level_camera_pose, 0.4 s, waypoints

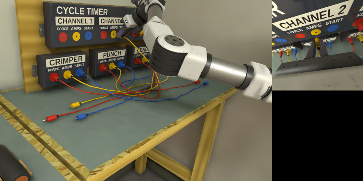R -54 152 1029, -57 65 51, 67 0 74, 15. Base. Camera 378, 4 38 93, 100 -9 0
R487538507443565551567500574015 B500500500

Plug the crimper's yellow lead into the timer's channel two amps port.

R485538509443565551567500574000
